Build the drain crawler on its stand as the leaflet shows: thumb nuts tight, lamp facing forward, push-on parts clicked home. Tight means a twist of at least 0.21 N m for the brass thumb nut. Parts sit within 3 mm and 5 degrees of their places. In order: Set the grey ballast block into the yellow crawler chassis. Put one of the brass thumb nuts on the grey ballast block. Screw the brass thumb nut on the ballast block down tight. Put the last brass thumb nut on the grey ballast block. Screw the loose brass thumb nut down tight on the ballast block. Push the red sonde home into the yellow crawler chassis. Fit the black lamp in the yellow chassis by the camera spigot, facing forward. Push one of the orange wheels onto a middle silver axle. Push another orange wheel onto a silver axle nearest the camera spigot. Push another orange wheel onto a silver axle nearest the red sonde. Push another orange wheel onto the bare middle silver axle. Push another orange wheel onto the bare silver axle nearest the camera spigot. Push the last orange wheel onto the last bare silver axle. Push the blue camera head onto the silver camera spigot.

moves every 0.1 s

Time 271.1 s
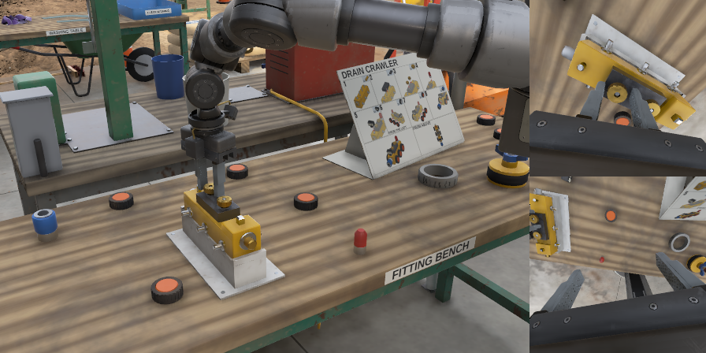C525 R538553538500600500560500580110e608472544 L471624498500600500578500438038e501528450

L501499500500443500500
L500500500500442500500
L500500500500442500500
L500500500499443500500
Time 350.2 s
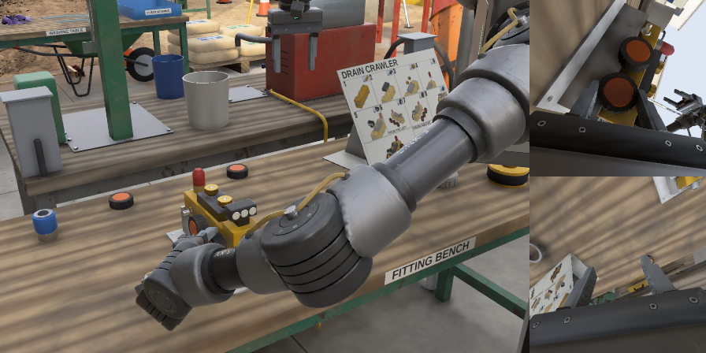C525 R516576552500600500403500478067e561490592 L475638469524519595487403523055e513584381

R500500498 L504497502
hold
L503497501
L500497499
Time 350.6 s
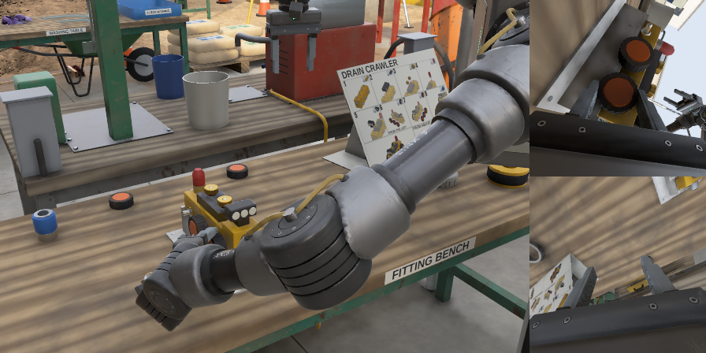C525 R515576551500600500403500478067e561490592 L475638469524519595487403523055e513584381

L499497499
hold
hold
hold
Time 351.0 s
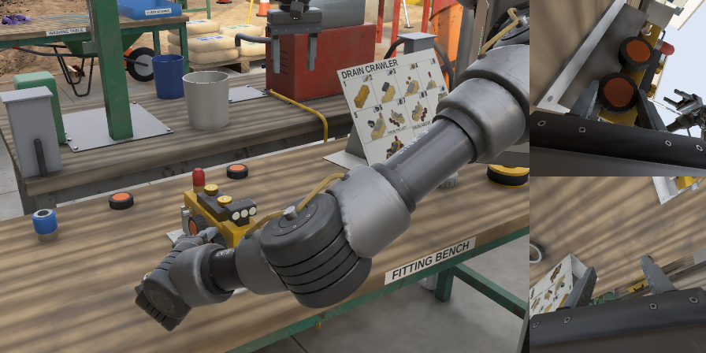C525 R516576551500600500403500478067e561490592 L475638469525519595487403523055e513584381

hold
L501499500500500500500
R501499500
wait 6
L501499500500500500510
L501499500500500500508
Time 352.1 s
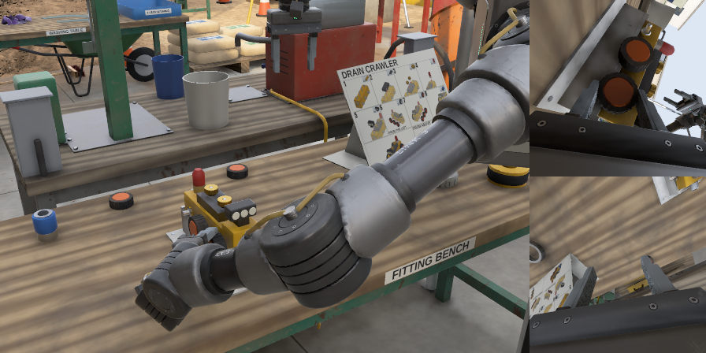C525 R515576551500600500403500478067e561490592 L475638469525519595487403523055e513584381

hold
L500500500
hold
R498503502 L498500499
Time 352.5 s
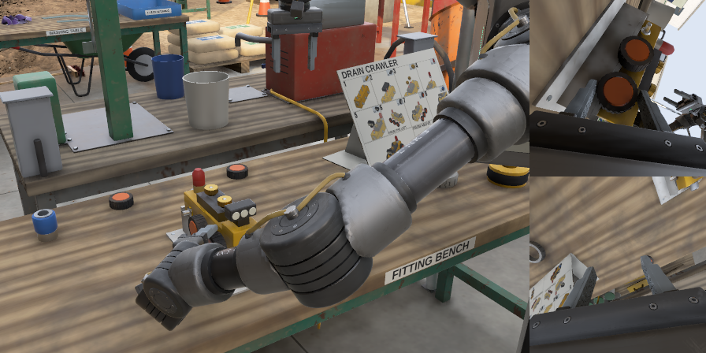C525 R516576551499600500403499478067e561490592 L475638469525519595487403522063e513584381

R495508505500499501520 L494498496500500501500
R491515509500497503500 L490497492
R485523514501495505500 L486497488499501501500
R478533521503492507500 L483494483499501501500
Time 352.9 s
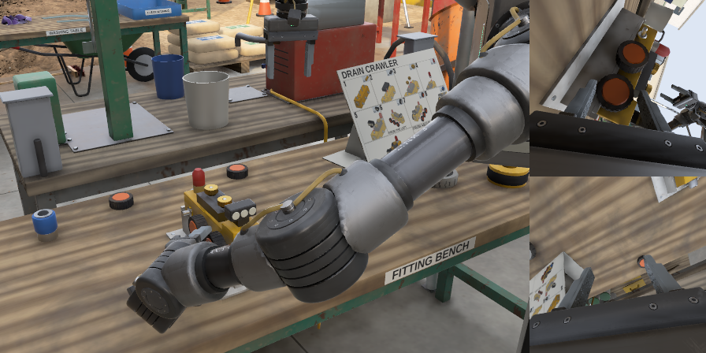C525 R512582555496600500404496474083e559494594 L472637466525519595488403523063e511582382

R471541529505489510500 L481488478499502502500
R467546533507486511500 L485483476499503502500
R466546534509485510500e488527504 L493477478499503502500
R466546534511485509500e485528499 L503471482498503502500
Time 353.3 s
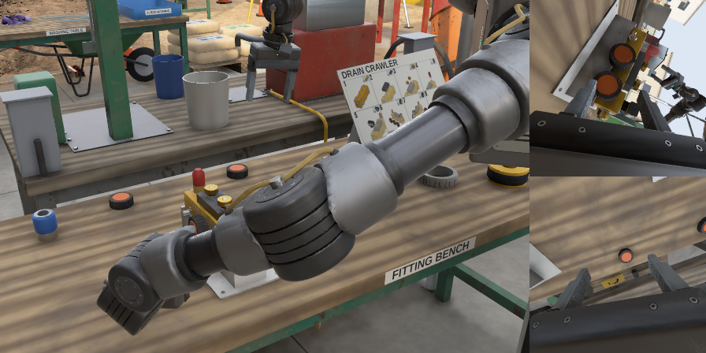C525 R501597565484599506409488459087e555505597 L466632458527521594491403524063e508575381

R465546535512486508500e484536500 L511466485499503502500
R468547534513487506500e485548504 L517460488499503502500
R471548533513489504500e485551501 L521455491499503501500
R476549529513491502500e486552497 L523452493
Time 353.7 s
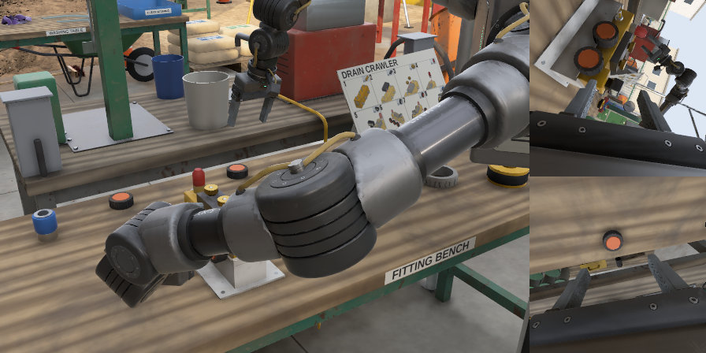C525 R486619580473594519421490439087e548522597 L472615452530524592495404527063e512565369

R480550524512492500500 L524453493
R487547517510494499500 L525452493501500500500
R491539510507496500500e492536491 L525452493501499499500
R496529505504497500500e497531496 L526450492502498498500
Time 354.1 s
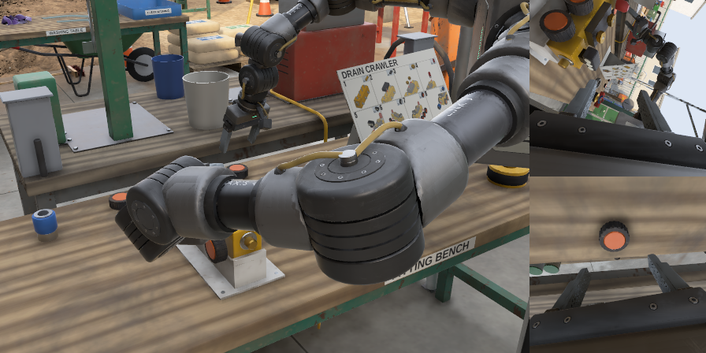C525 R480637588472591529427499432087e543539593 L482596450530524592494404527063e521558356

R499520502 L528446491502497498500
R500510501 L527449491502497497500
L523456491502497497500
R500500499 L516468493502497498500
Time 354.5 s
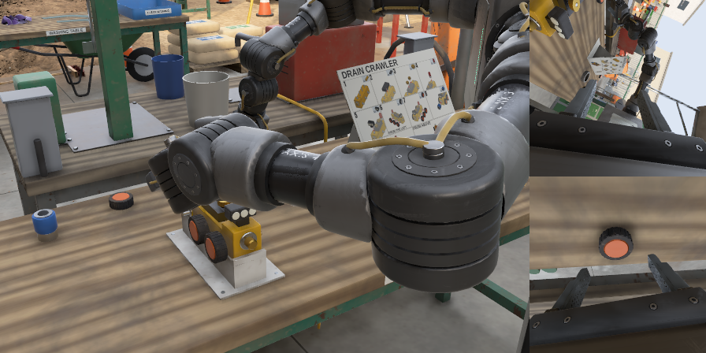C525 R480642589471591530428500431087e543544593 L492576446526521594490404525063e533552345

L510478495501498498500
L505488498501499499500
hold
hold
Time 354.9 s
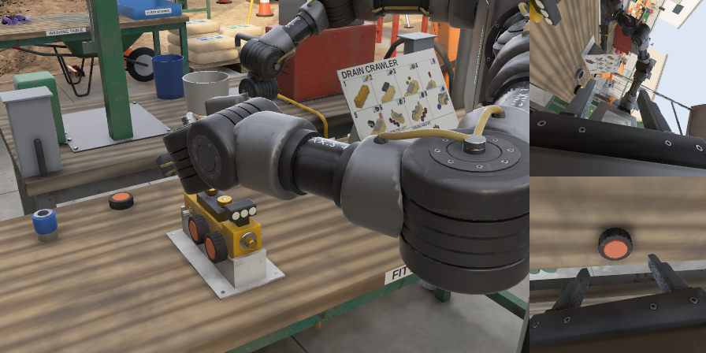C525 R480643588471591530428500431087e543544593 L495570445524520595488403523063e537550342

hold
hold
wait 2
L500501499
hold
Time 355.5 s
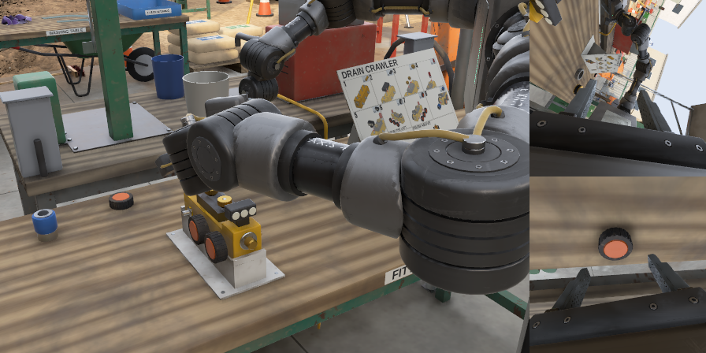C525 R480643588471591530428500431087e543544593 L495571445524519595488403523063e537550342

hold
hold
R500503500
R500508500501500501500
R500516500
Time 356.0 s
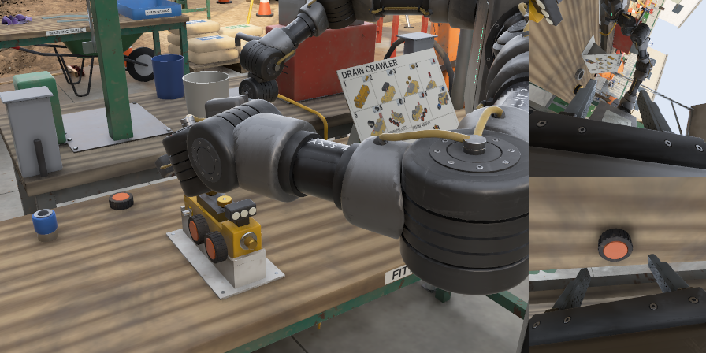C525 R480644588471591531428500431087e543545592 L495571445524519595488403523063e537550342

R500522500
R499523501
R500521501
R500514500
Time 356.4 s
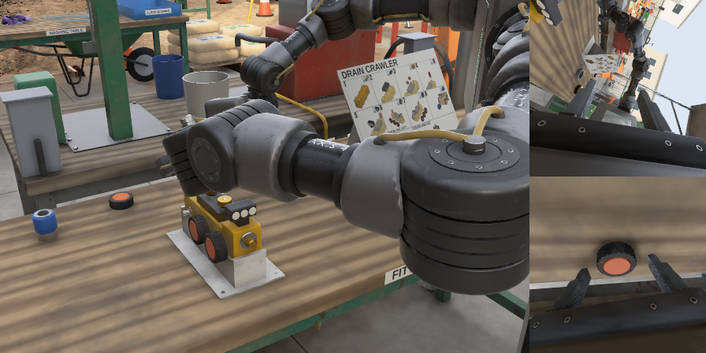C525 R479652588470590531428500431087e543552590 L495571445524519595488403523063e537550342

R501508499
R500503500
hold
hold
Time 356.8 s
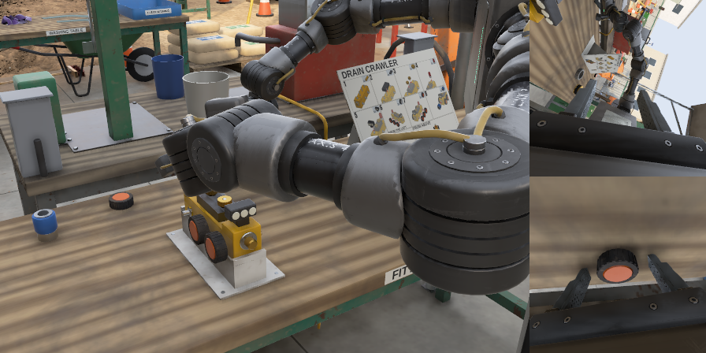C525 R479655588470590531428500431087e543554590 L495571445524519595488403523063e537550342

hold
R500500500500500500460
R500499500500500500460
R500500500500500500460
R500500500500500500460
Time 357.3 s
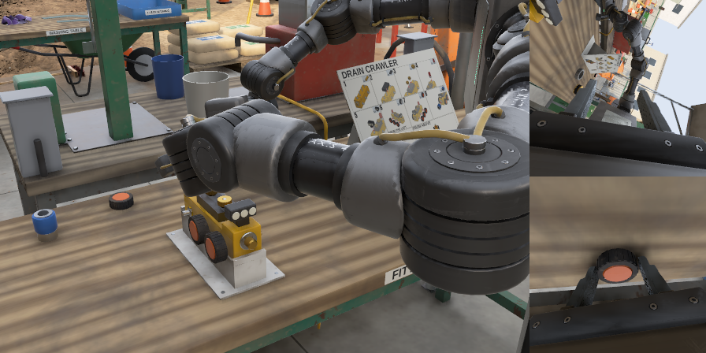C525 R479655588470590531428500431055e542554590 L495571445524519595488403523063e537550342

R501500500500500500460
R501500500500500500490
R500497500500500500490
R500493500500500500490
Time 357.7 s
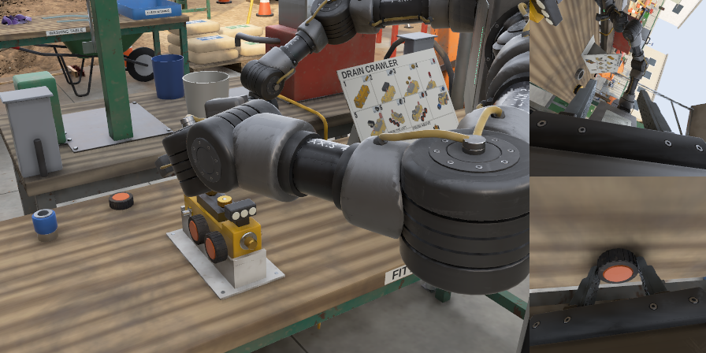C525 R480655588470590531428500431055e543554590 L495571445524519595488403523063e537550342

R500485498499501500500
R502475495497502500500
R504465487495504499500
R508459478492506498500e501470505
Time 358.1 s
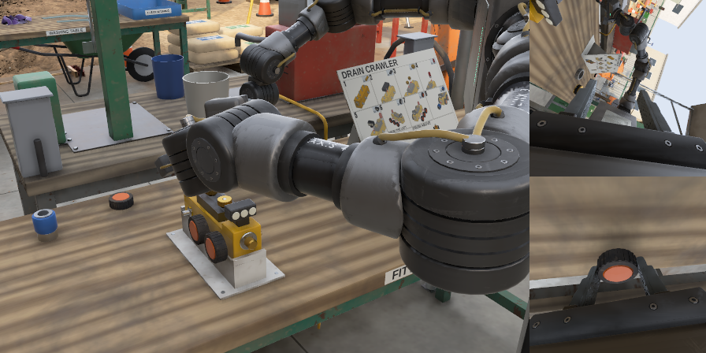C525 R480646586471591528426498433055e543547592 L495571445524519595488403523063e537550342

R511457467490508497500e499469500
R514458457488509496500
R516461451487511495500 L500500500
R517463449487512494500
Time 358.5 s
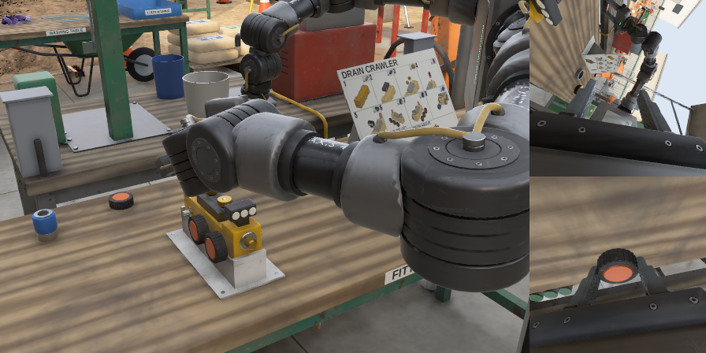C525 R486627568480597515417491446055e543536592 L495571445525519595488403523063e537549342

R518464447488512493500e495473485
R520463445489513492500e494463478
R521461445490514492500e495460475
R522460444491514492500e496461473
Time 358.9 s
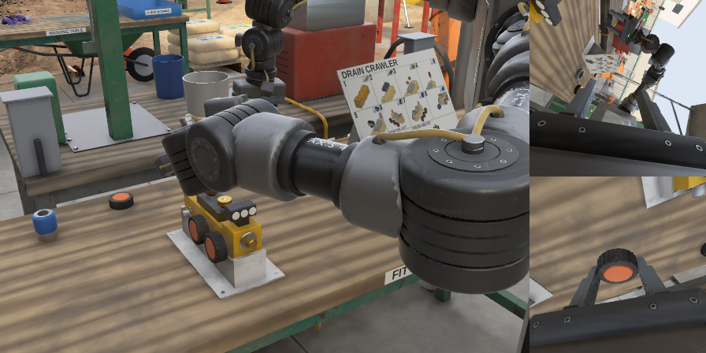C525 R494612546491600503407493463055e541523585 L495571445525519595488403523063e537550342

R522460445493513493500e497468473
R520460447495510494500e498466468
R517464452498507495500e499468467
R515467457500505497500e500471467
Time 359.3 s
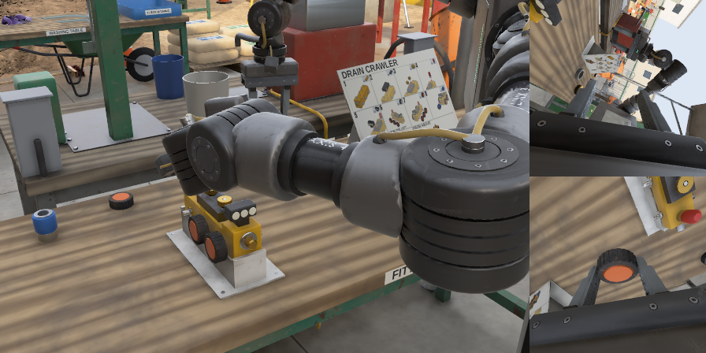C525 R502597526499600499403499475055e541509573 L495570445525519595488403523063e537550342

R512475466501503498500e502475472
R508483478e503481479
R504490489500501499500e503488488
hold
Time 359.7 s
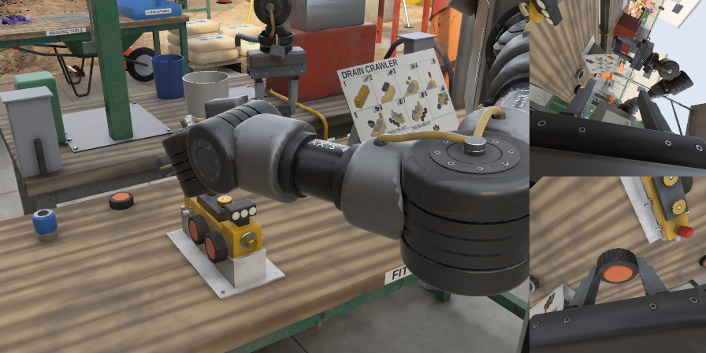C525 R505590518500600500402500478055e542502564 L495571445524519595488403523063e537550342

hold
R500500500
hold
hold
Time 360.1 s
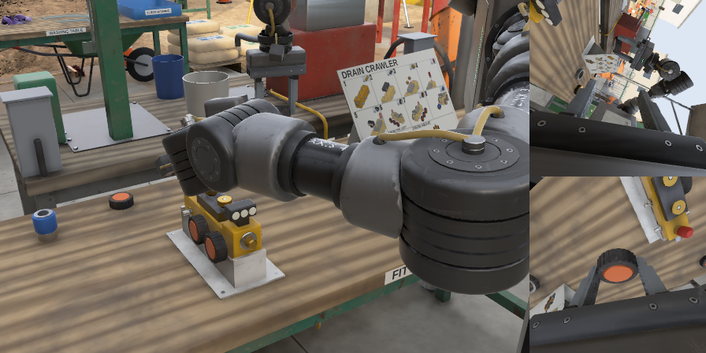C525 R505590518500600500402500478055e542501564 L495571445524519595488403523063e537550342

hold
B501500497
B503500487
B507500472
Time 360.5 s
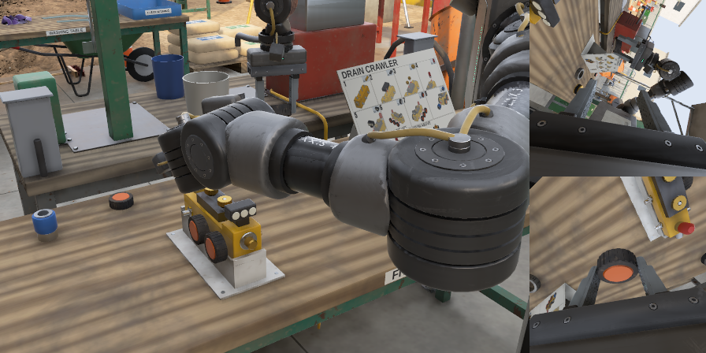C525 R506590521500600500402500480055e542501565 L493570448527519594489403523063e535550343

L499500503 B511500458
R499501504 B514499446
B516499436
R500500503 L500500503 B517499432
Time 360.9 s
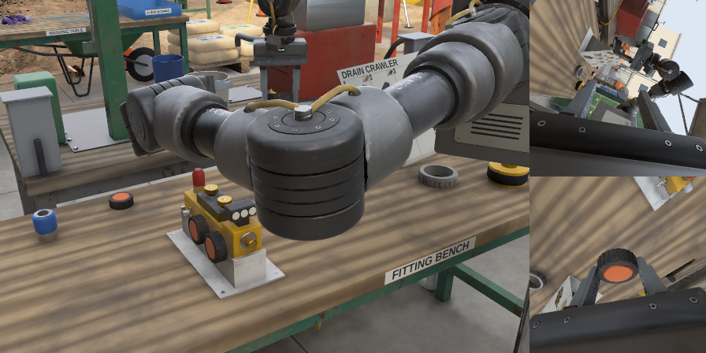C525 R508590544500600500400500498055e552501580 L484571474543519588493403525063e509550361

B518499431
L502499500 B518499429
B517499433
B515499438
